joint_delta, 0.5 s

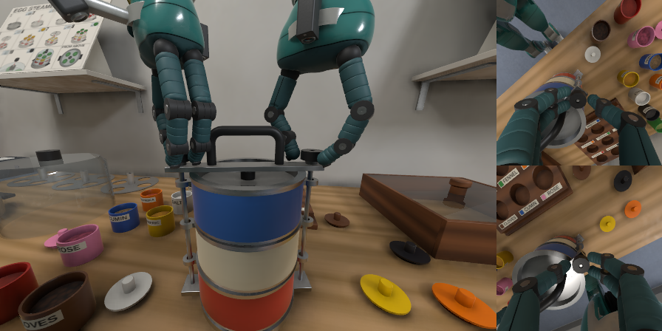R joints 98 40 -63 101 99 -100 -159, 405 -30 199, 0 -1 -100, -47 -88 1, 24, tips 0 -21 146, 12 20 147, -12 20 146. L joints 100 59 -68 116 -75 94 128, 376 123 200, 0 1 -100, 66 75 1, 24, tips 0 21 146, 12 -20 147, -12 -20 147. Torso joints 483. Base. Head 9 14. Camera 201 14 229, 96 14 -25, 15 -99 0

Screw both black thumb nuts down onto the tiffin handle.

R500501502500500498482491t500505500i500495500m500496500 L501501499500501499514491t500496500i500506500m500505500 E500500
